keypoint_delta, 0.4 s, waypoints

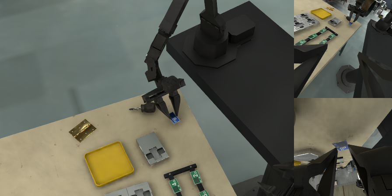R 42 1256 908, 33 75 -58, 86 1 51, 24. L 292 1122 594, -60 53 60, 69 -2 72, 66. Camera 1291, -3 79 62, 100 4 0

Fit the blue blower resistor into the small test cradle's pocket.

R487468459486501500470507488 L500500500
